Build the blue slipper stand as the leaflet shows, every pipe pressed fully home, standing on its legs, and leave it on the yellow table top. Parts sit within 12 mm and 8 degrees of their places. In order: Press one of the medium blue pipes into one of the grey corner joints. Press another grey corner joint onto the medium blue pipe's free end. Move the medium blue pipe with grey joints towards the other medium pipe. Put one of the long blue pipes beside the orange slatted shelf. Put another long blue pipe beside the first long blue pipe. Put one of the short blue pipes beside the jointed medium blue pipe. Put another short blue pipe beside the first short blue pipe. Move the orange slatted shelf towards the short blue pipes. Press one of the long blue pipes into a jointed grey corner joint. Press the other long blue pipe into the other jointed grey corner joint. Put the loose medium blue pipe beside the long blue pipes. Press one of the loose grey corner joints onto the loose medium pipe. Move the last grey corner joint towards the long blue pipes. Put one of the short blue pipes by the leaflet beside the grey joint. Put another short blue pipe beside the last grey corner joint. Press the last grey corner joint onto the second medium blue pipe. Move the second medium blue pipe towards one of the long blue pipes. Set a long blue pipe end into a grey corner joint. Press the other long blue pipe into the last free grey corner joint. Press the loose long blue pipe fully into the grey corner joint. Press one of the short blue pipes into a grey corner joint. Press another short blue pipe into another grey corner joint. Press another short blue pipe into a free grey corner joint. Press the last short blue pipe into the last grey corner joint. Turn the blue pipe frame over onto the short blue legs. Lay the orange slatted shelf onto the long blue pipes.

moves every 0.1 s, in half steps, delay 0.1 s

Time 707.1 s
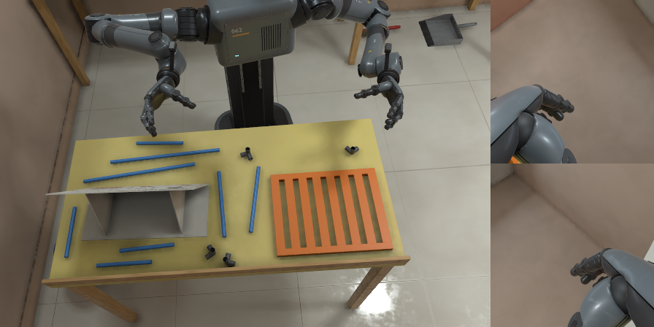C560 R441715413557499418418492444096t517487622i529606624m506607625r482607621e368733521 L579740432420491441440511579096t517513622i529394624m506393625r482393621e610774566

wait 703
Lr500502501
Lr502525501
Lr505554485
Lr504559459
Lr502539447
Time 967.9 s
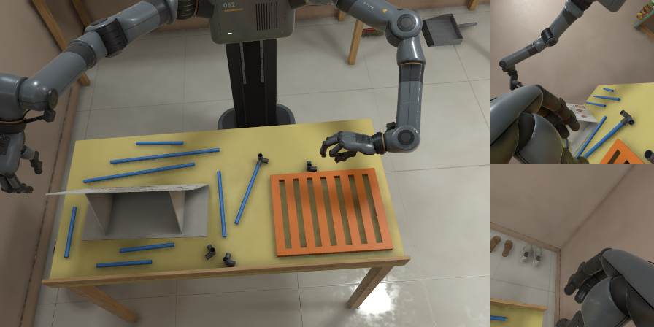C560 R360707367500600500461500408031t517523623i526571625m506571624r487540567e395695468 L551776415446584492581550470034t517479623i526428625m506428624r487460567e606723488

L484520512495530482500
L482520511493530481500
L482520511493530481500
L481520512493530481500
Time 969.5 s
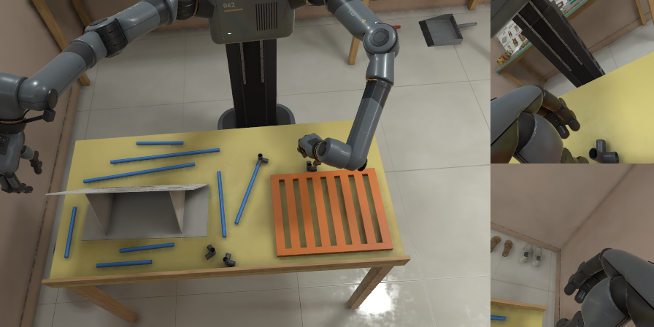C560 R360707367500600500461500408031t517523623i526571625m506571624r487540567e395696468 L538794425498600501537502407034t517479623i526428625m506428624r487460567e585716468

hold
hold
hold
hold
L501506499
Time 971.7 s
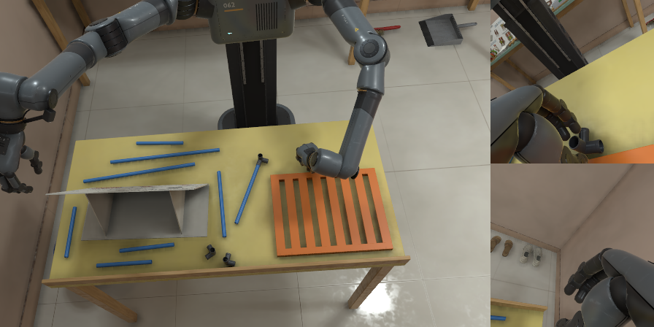C560 R360707367500600500461500408031t517523623i526571625m506571624r487540567e395695468 L538807425500600500534500406024t517474623i525433625m506432624r487460567e581723467

Li500505500m500504500
Lt500496500i500505500m500504500
Lt500496500i500505500m500504500
Lt500496500i499505500m500504500
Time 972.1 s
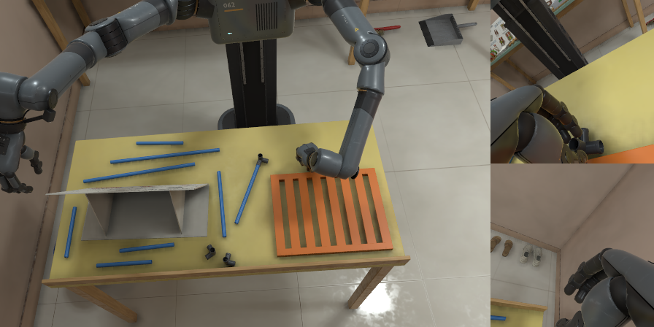C560 R360707367500600500461500408031t517523623i526571625m506571624r487540567e395695468 L538807425500600500534500406014t517469623i525440625m506437624r487460567e581723467

Lt500496500i499506500m500504500
Lt500501500i499506500m500505500
Lt500497499i500502499m500501500
Lt501488496i500504497m500503498r500500498
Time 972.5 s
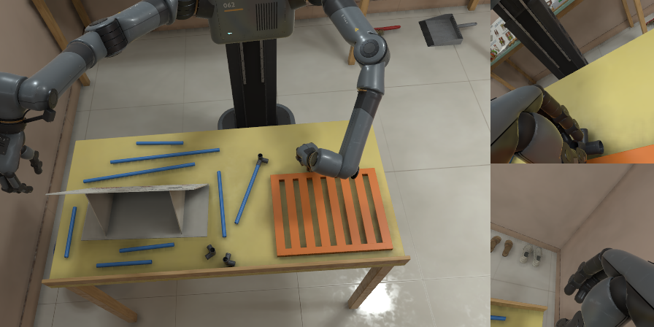C560 R360707367500600500461500408031t517523623i526571625m506571624r487540567e395695468 L538807425500600500534500406011t516470624i524444625m506441625r487460567e581723467

Lt502480494i500506497m500505497r500500497
Lt503480493i499508497m500508496
Li499509497r500500497
Lt502483494m500510496r500500497
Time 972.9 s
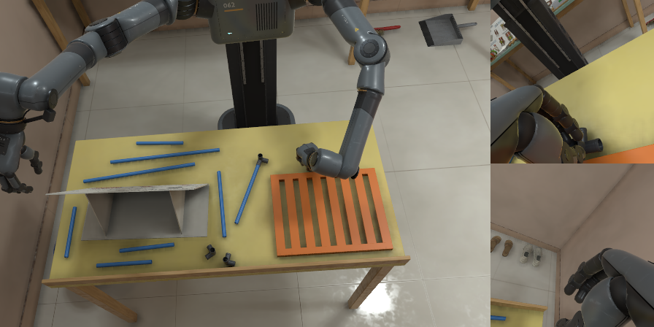C560 R360707367500600500461500408031t517523623i526571625m506571624r487540567e395695468 L538807425500600500534500406007t517465623i524443624m506439624r487460564e581723467

Li499510496r500500497
Lr500500497
R503500500i500499500
R510504498499502501500t500504500i500497500m500498500r500500499 L501494501i499509497r500499497
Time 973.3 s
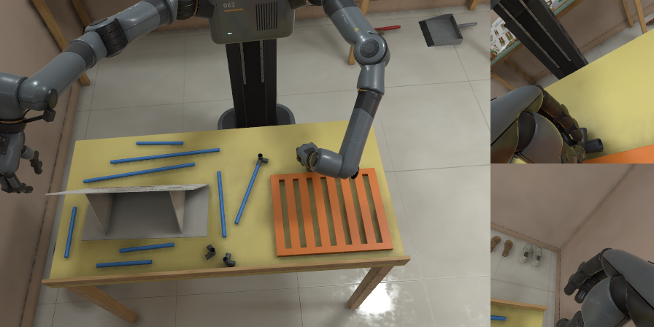C560 R361707367500600500461500408031t517523623i526571625m506571624r487540567e395696468 L538807425500600500534500406007t517465623i524444624m506440624r487460560e581723467

R524508494t500501500i500499499m500499500 L501484501
R546514490496506502500t500503500i500498500m500499500 L500468500
R569520486493508505500t500499500i500501500 L500456500500498500500r500499498
R585528482492510506500r500500501 L503454500500494503500
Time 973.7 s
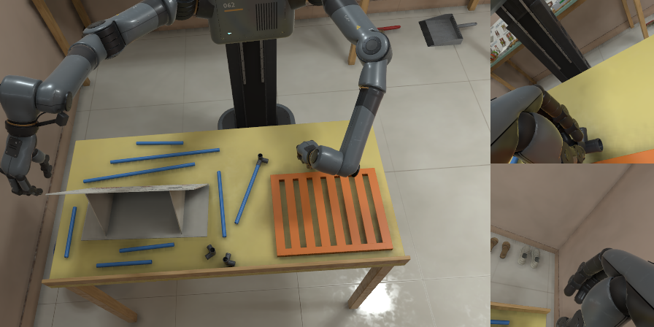C560 R370710365497600497457496410027t517526623i526569625m506570624r487540566e391700470 L538801425500600500535500406006t517465623i524444625m506440625r487458558e583720468

R598532477490512505500 L504458501502488507500
R603536474489512506500 L508472500503478511500
R603536474491512508500e515518484 L511484499502472513500
R602536476491512508500 L511490502504470514500t502490496i499507497r500499500
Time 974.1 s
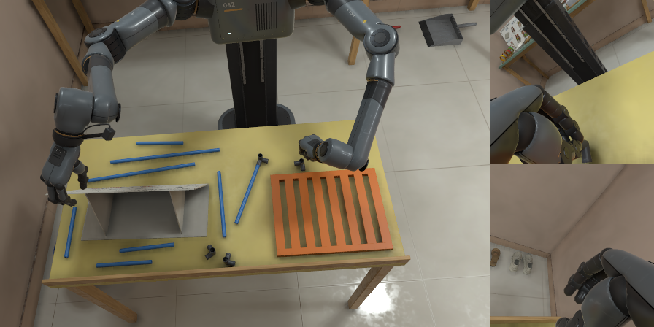C560 R391718359491599490450487415029t517524623i526570625m506569624r487540567e391706469 L540794425493600501548504412000t517457620i524447623m506448621r487458556e589718471

R604534477489512506500 L511492502504468514500t500507503i500499501m500496503r500502510
R602536479490512505500 L511494502505466515500t500504503i500501501m500499503
R602534476490512505500 L511492502504466517500m500500503
R602536476491512508500 L511492502502468515500t500498501m500503501
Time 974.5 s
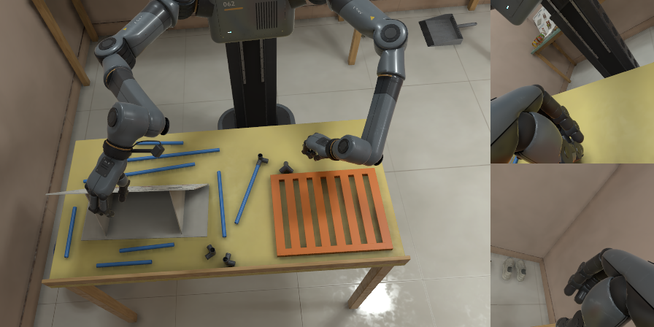C560 R413725354486598483443478421029t517524623i526570625m506569624r487540567e400711462 L542793425482598501567513427000t517461623i524447625m506446624r487460566e597719477

R599534476491512508500 L511494502504468514500t500498500m500501500
R561520485e541504478 L507496501502480510500t501492497i500505498m500504498r500500499
R520506496499502501500 Lt502485494i499509497m500507496r500500497
Lt502482493i499511496m500508496
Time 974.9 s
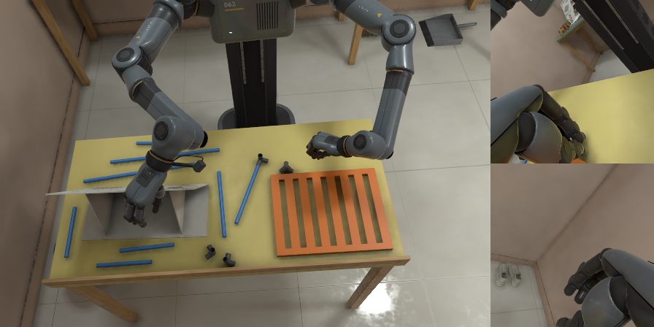C560 R427730350481596480439472425029t517524623i526570625m506569624r487540567e409713457 L543792425475597499576519438000t516458623i524448625m506449623r487460565e601720482

Lt501491497i499506498m500503499r500500497
Lt501499500i500502499m500499501r500500497
Lt501500500r500500497
Li500502499
